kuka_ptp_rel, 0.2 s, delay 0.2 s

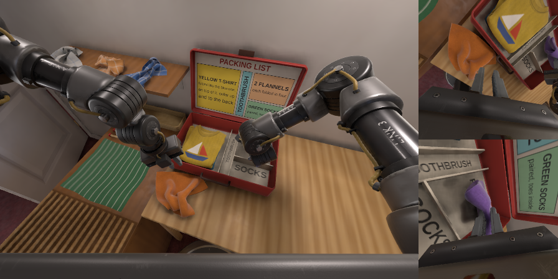R joints 91 10 -133 110 -78 -54 -50, 562 -214 102, 69 -22 -68, 65 -22 73, 12. L joints 106 24 -115 134 -55 -12 31, 405 115 197, 12 -23 -97, 27 -93 26, 19. Torso joints 747. Base. Head 0 52. Camera 126 0 686, 62 0 -79, 0 -100 0

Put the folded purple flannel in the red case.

R: PTP_REL {A1 -0.82, A2 -1.46, A3 -1.28, A4 0.11, A5 -0.94, A6 -0.34, A7 2.94}
R: GRIP(7.0)
L: PTP_REL {A1 0.34, A2 0.01, A3 0.15, A4 0.26, A5 -0.10, A6 0.22, A7 0.32}
SET_torso({t1 -2.1})
